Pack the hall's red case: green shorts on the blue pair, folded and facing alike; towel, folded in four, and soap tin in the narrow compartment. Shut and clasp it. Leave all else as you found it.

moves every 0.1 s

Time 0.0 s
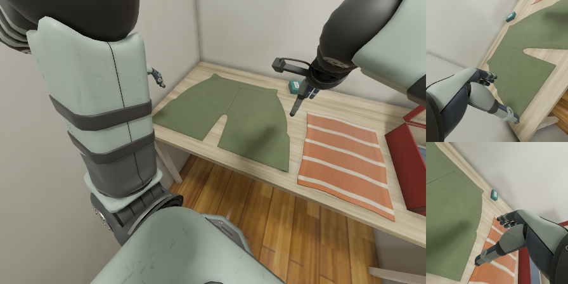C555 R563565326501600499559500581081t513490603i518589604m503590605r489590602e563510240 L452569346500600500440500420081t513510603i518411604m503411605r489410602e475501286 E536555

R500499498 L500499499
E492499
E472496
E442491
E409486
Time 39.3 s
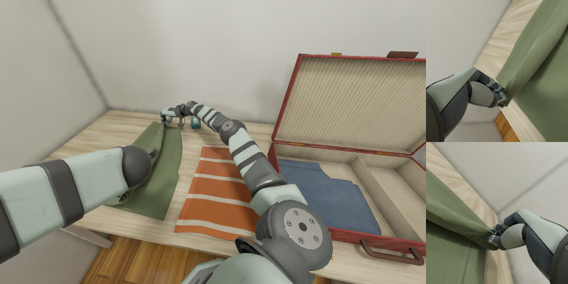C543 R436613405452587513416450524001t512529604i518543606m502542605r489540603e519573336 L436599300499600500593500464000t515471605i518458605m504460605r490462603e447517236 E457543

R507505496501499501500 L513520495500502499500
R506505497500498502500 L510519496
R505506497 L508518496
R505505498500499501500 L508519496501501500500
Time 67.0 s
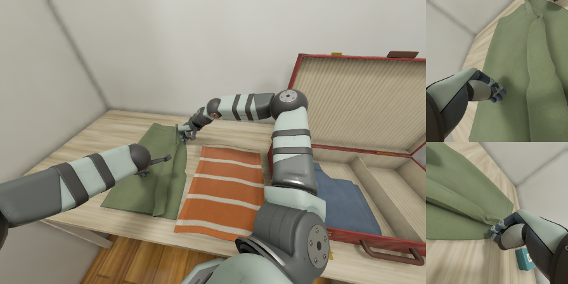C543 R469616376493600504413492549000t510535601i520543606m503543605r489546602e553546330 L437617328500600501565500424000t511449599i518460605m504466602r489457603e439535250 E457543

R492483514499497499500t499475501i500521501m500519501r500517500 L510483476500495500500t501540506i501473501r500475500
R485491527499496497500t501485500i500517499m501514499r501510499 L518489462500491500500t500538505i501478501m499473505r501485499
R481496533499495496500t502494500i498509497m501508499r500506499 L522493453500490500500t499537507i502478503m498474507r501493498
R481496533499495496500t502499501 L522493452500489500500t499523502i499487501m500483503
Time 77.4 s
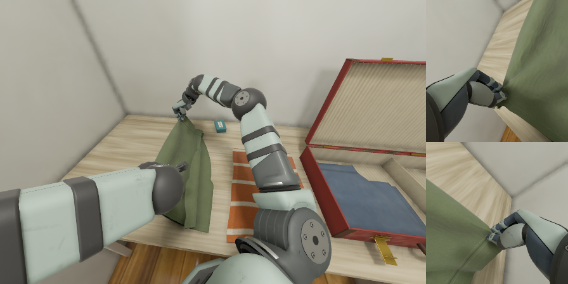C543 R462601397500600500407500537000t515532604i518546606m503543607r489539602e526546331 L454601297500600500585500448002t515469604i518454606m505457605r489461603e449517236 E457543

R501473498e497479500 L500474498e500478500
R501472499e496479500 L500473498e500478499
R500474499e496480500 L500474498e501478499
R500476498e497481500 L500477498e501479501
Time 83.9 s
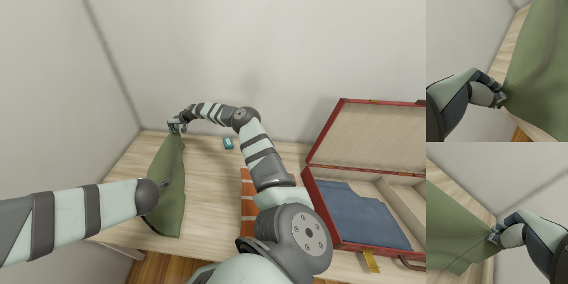C543 R448623399477597509410476536000t515532604i518546607m503543607r489538602e528562336 L440622299500600500585500448002t515469604i518454607m505457605r489461603e440527244 E457543

hold
hold
hold
hold
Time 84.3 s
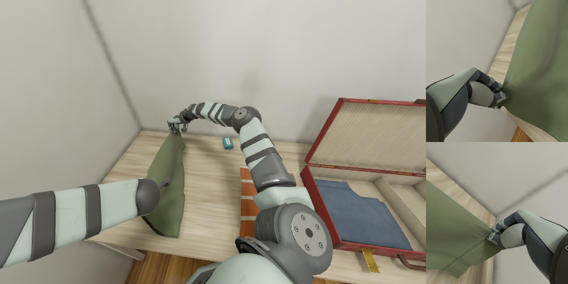C543 R448622399477597509410475536000t515532604i518546607m503543607r489538602e528562336 L440621299500600500585500448002t515469604i518454607m505457605r489461603e439527244 E457543

R499502498 L499502498
R501508498e497512500 L501508498e500511501
R501516498e498521500 L501517498e500520501
R501523498e497527500 L501524499e500526502
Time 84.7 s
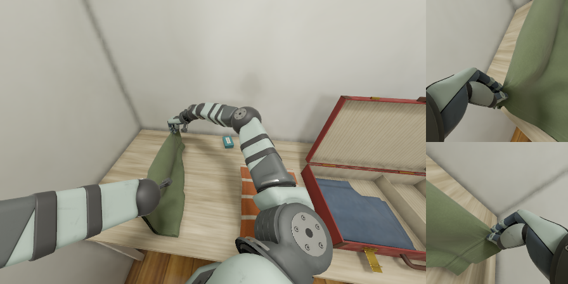C543 R448623399477597509410476536000t515532604i518546607m503543607r489538602e528562336 L440622299500600500585500448002t515469604i518454607m505457605r489461603e439527244 E457543

R500526499e496527500 L499527499e500526503
R500525499e496526500 L500525498e500525503
R500521498e497524500 L500521498e499523501
R501516498e498522500 L501517498e499521499
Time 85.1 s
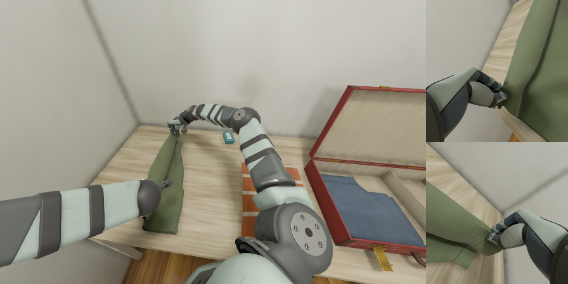C543 R448624399477597509410475535000t515532604i518546607m503543607r489538602e528563336 L440623299500600500585500448002t515469604i518454606m505457605r489461603e440528245 E457543

R501510498e499518500 L500511498e499516497
hold
hold
hold
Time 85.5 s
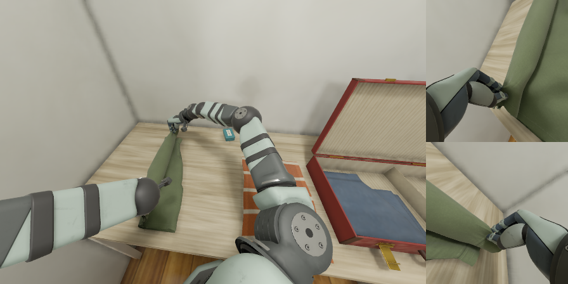C543 R448622399477597509410475536000t515532604i518546607m503543607r489538602e528562336 L440621299500600500585500448002t515469604i518454606m505457605r489461603e439526244 E457543

hold
hold
hold
hold
B502502500
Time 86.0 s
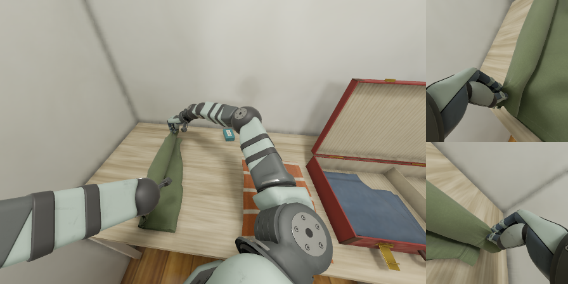C543 R448622399477597509410476536000t515532604i518546607m503543607r489538602e528562336 L440621299500600500585500448002t515469604i518454606m505457605r489461603e439527244 E457543

B511508500
B524518500
B535527500
B540532501
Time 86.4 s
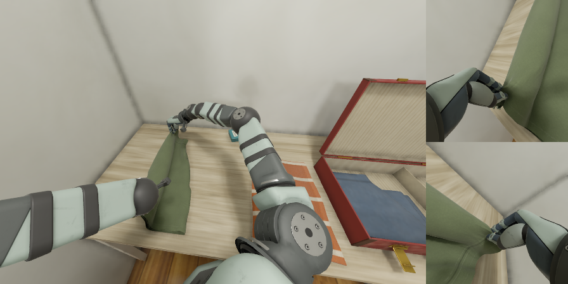C543 R446622399477597509410475536000t515532604i518546607m503543607r489538602e529562336 L439621299500600500585500448002t515469604i518454606m505457605r489461603e440527244 E457543

B538530501
B530523500
B516513500
hold
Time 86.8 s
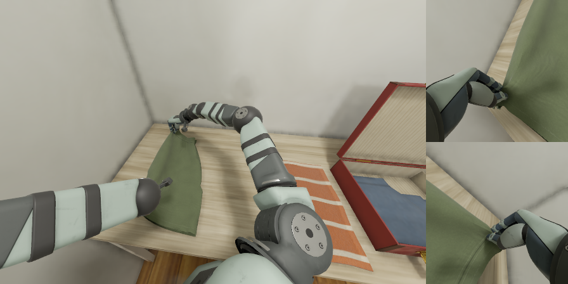C543 R449623399478597509410476536000t515532604i518546607m503543607r489538602e531561335 L441621298501600500585499448002t515469604i518454606m505457605r489461603e442526243 E457543

hold
hold
hold
hold
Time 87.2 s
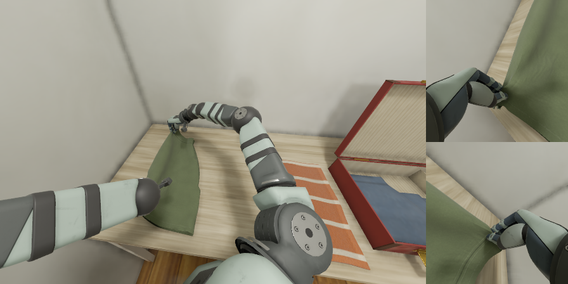C543 R447622399477597509410476536000t515532604i518546607m503543607r489538602e528562336 L440621299500600500585500448002t515469604i518454606m505457605r489461603e439527244 E457543

hold
hold
L502498498
hold
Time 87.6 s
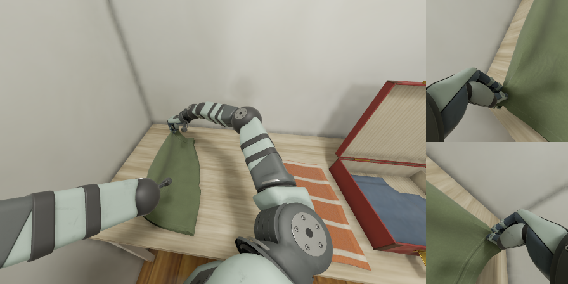C543 R448622399477597509410476536000t515532604i518546607m503543607r489538602e528562336 L440621299500600500585500448002t515469604i518454606m505457605r489461603e439527244 E457543

hold
hold
R500499498
R501503498e498507500 L500504498e500506501
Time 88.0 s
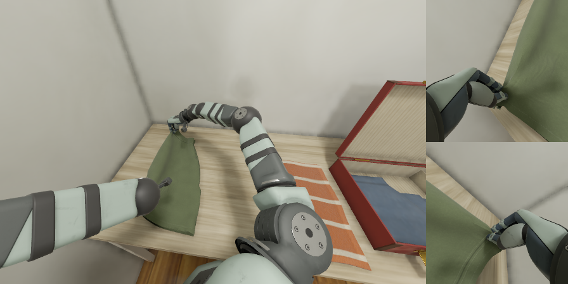C543 R448622399477597509410476536000t515532604i518546607m503543607r489538602e528562336 L440621299500600500585500448002t515469604i518454606m505457605r489461603e440527244 E457543

R501511498e497515500 L500512498e500514501
R500520498e497523500 L500520499e500522501
R499524499e497526500 L500524499e500525502
R500523499e497526500 L500524499e500525502
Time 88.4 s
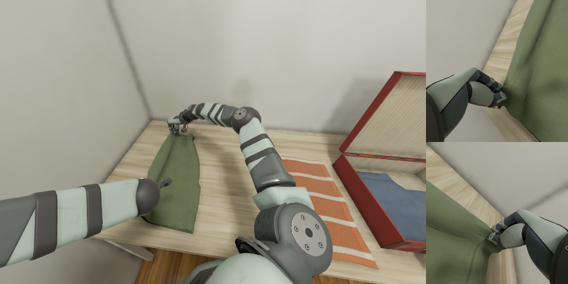C543 R448623399477597509410476536000t515532604i518546607m503543607r489538602e528561336 L440622299500600500585500448002t515469604i518454606m505457605r489461603e440526244 E457543

R501518498e498523500 L501519498e499522500
R501510498e498515500 L501510498e499514499
hold
hold
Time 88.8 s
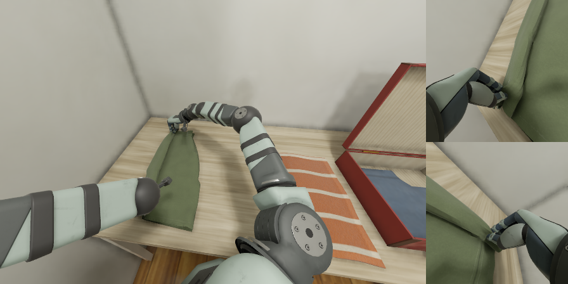C543 R448622399477597509410475536000t515532604i518546607m503543607r489538602e528562336 L440621299500600500585500448002t515469604i518454607m505457605r489461603e439527244 E457543

hold
hold
hold
B504503500
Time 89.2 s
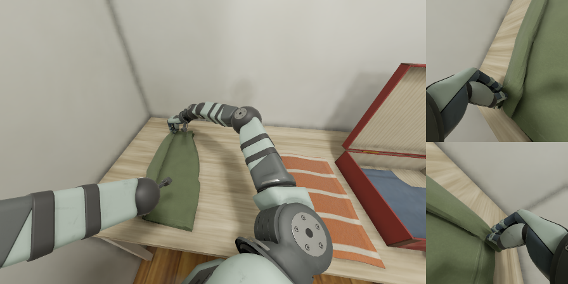C543 R448622399477597509410476536000t515532604i518546607m503543607r489538602e528562336 L440621299500600500585500448002t515469604i518454607m505457605r489461603e439527244 E457543

B513511500
B523519500
B526521500
B519516500
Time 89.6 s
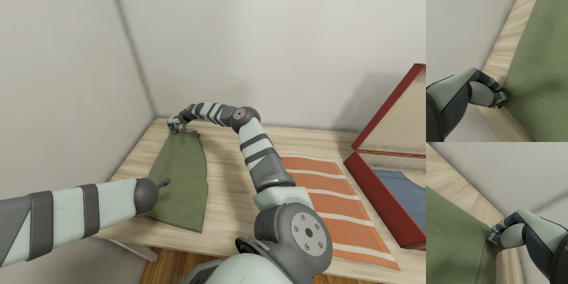C543 R447623399477597509410476536000t515532604i518546607m503543607r489538602e527562336 L439621299500600500585500448002t515469604i518454606m505457605r489461603e439527244 E457543

L502499499
hold
hold
hold
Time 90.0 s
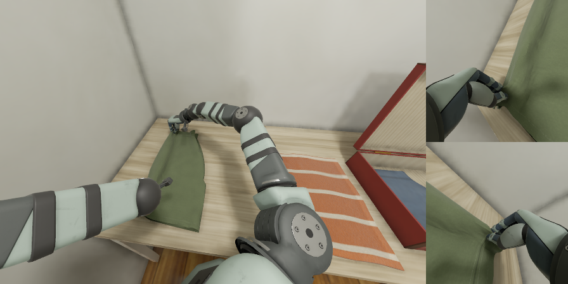C543 R448622399477597509410475536000t515532604i518546607m503543607r489538602e527562336 L440621299499600500585500448002t515469604i518454607m505457605r489461603e438527244 E457543

hold
hold
hold
hold
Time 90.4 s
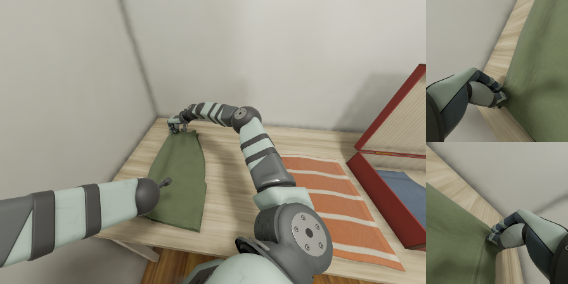C543 R448622399477597509410476536000t515532604i518546607m503543607r489538602e528562336 L440621299500600500585500448002t515469604i518454606m505457605r489461603e440527244 E457543

hold
hold
R499501499500500499500 L497502499
R498502499 L495505499
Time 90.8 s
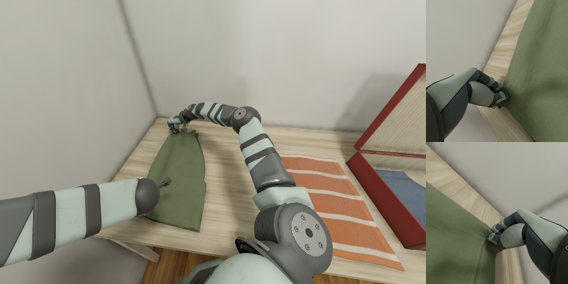C543 R447623399478597509410476536000t515532604i518546607m503543607r489538602e528562336 L439622299500600500585500448002t515469604i518454606m505457605r489461603e439527244 E457543

R498503499499500498500 L494507499
R497503499 L495507499
R497503499500500498500 L495507499
R498503499500500498500 L495506499
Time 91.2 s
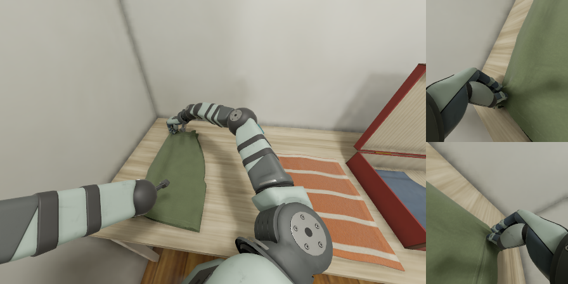C543 R446624399480598508409479536000t515532604i518546607m503543607r489538602e525563336 L437625299500600500585500448002t515469604i518454606m505457605r489461603e438529245 E457543

L496504499
hold
hold
hold
R499499499t502533481i497476488m502488492r500502501 L499499499t503465481i497524488m500509495r500499500
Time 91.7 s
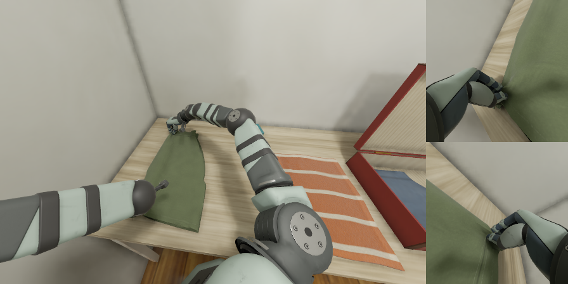C543 R446624399481598508409479536000t515532604i518546607m503543607r489538602e524563336 L437626299500600500585500448002t515469604i518454606m505457605r489461603e437529246 E457543

R498499499500500501500t500515493i499495497m500502497r500508501 L497499500t500484493i499506497m499497499r499490501
R497500499t498490500i500513500m501516499r498520501 L496499500t498508499i499488499m498485500r499479500
R497499499t497481501i499518500m502521500r499526501 L496500500t498518500i499481499m498482500r499477499
R497499499501500501500t497476501i499520498m502519499r500518500 L497499500t498522500i499480498m499484499r500483499
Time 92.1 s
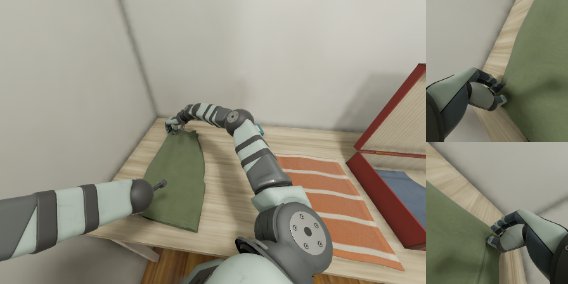C543 R445625399480598507409479536015t514527604i518555607m503555606r488555604e523564335 L435626300500600500585500448016t513474604i518446606m504445605r488444603e437530246 E457543

R497499499t498479500i499513498m501512499r502508499 L497499500i500486499m500488500r501490499
R498499499t498485499i500505499m500505500r501504498 L497499500t500506500i500495500m500494500
R497498499t499489499i501500500m500501500 L497499500t500500501
R497499498500500501500t499494499 L497499500i500501500
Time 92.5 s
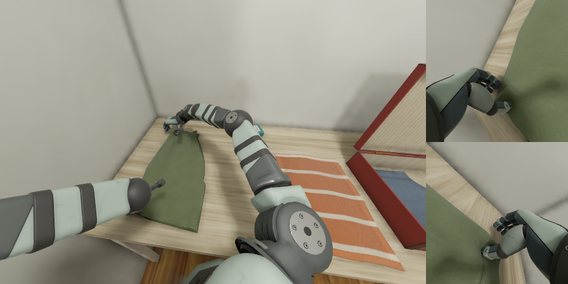C543 R444624400479597508409478536048t512506603i518567605m503566605r489565602e522564335 L434625300500600500585500448042t512488604i517433605m503434605r489434602e436530245 E457543

R497499498t500497500i500499500m500499500r500501500 L497499501t500498500i500501500
R498499499t501500500 L497499501t500499500
R497498499501500501500t501502501 L497499500
R497499499t501504501 L496500499
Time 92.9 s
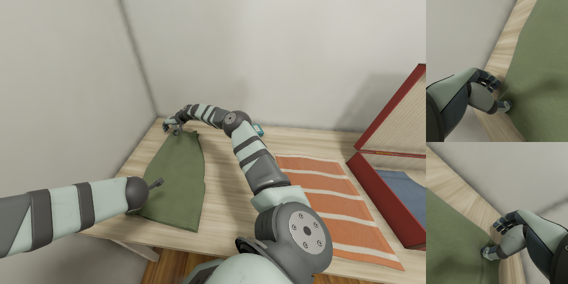C543 R442624400478597509410476535047t512506604i518566605m503566605r489566602e521565335 L433625301500600500585500448041t513487605i517434605m503434605r489434602e435530245 E457543

R497497498t501505501 L496498500
R498488494t501505501 L498488500
R500478490t501505500 L499478500
R501471488t501504500 L499472499
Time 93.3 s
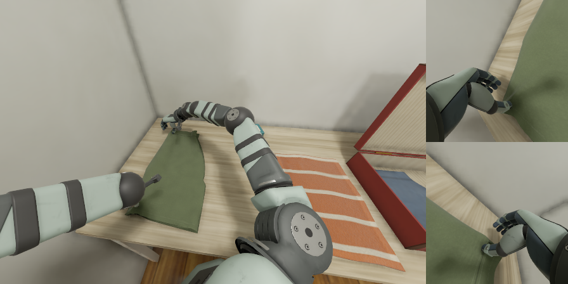C543 R442620398478597509410476536043t512511605i518566605m503566605r489566602e523562335 L432621301500600500585500448041t513487605i517434605m503434605r489434602e435527243 E457543

R501472488 L500473499
R501483492t500501500 L500483500
R501494496
hold
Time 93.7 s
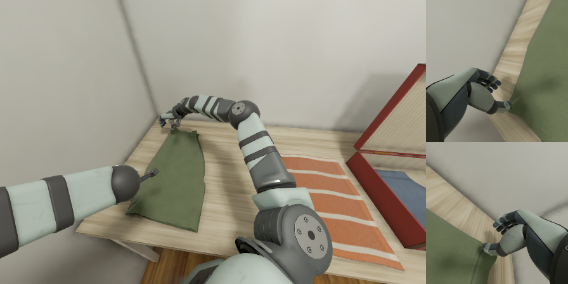C543 R442613396478597509410476536040t513513604i518566605m503566605r489566602e525556334 L431614302500600500585500448041t513487605i517434605m503434605r489434602e436524240 E457543

L500500499
hold
hold
R500498498 L500499498
R499498498 L500499498
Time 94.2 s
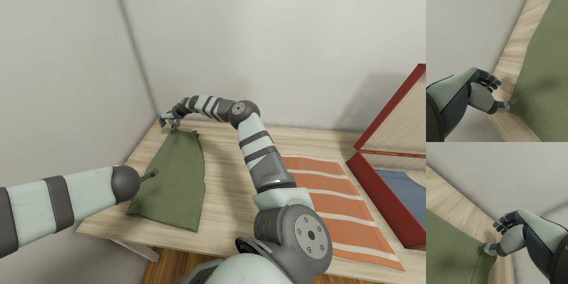C543 R442613396478597509410476536040t513513604i518566605m503566605r489566602e525556334 L431614302500600500585500448041t513487605i517434605m503434605r489434602e436524240 E457543

hold
hold
hold
B499501497
B497502487
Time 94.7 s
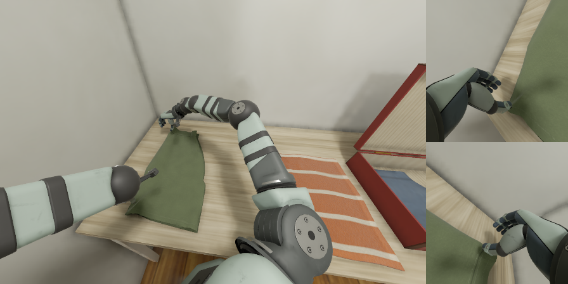C543 R442613396478597509410476536040t513513604i518566605m503566605r489566602e525556334 L431614302500600500585500448041t513487605i517434605m503434605r489434602e436524240 E457543

B495505471
B492507456
R502498499 L501498498 B490510444
B488511434
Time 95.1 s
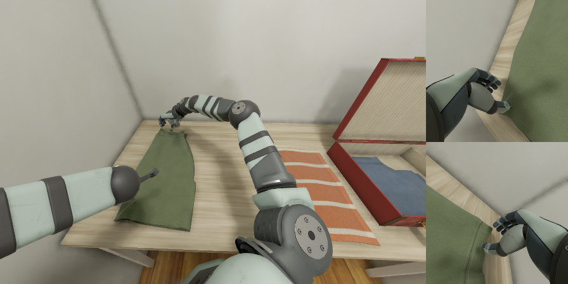C543 R442613395478597509410476536040t513513604i518566605m503566605r489566602e526556334 L432614302500600500585500448041t513487605i517434605m503434605r489434602e436523239 E457543

B487513427
B486513424
R500499498 B486513425
B487512429
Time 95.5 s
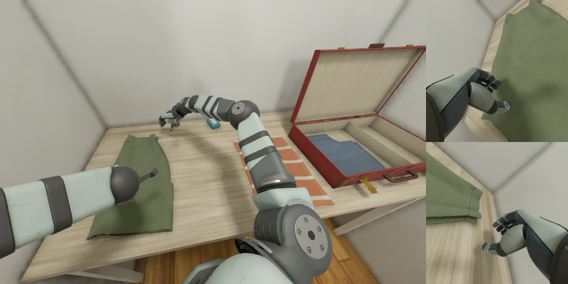C543 R442613396478597509410476536040t513513604i518566605m503566605r489566602e528556333 L431614302500600500585500448041t513487605i517434605m503434605r489434602e436523240 E457543

B489511435
B490510445
B492508458
B495505472
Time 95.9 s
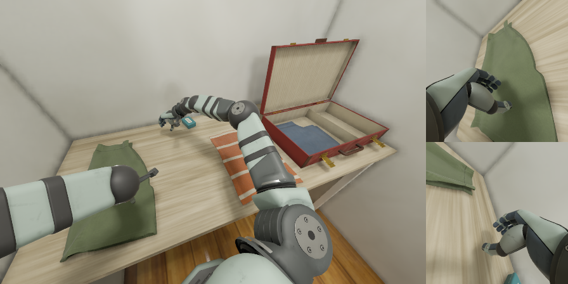C543 R442613396478597509410476536040t513513604i518566605m503566605r489566602e525556334 L431614302500600500585500448041t513487605i517434605m503434605r489434602e435524239 E457543

B498502487
hold
hold
hold
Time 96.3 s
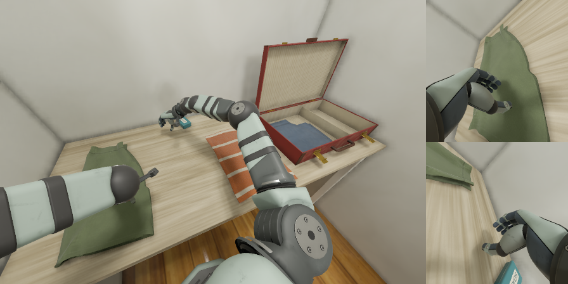C543 R442613396478597509410476536040t513513604i518566605m503566605r489566602e525556334 L431614302500600500585500448041t513487605i517434605m503434605r489434602e436524239 E457543

hold
hold
hold
hold
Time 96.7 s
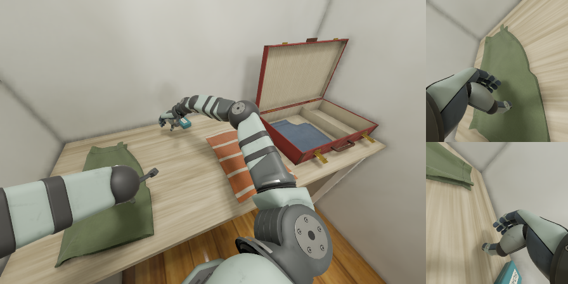C543 R442613396478597509410476536040t513513604i518566605m503566605r489566602e525556334 L431614302500600500585500448041t513487605i517434605m503434605r489434602e436523239 E457543

R496498479499506499500t500498500i500501500m500502500r500502500 L488499498500505500500t500502500i500498500m500498500r500498500
R493497459498512498500 L475497498500510500500
R491494448497515497500 L468496496500512500500
R491495449497515496500i500501500 L468497496500512500500
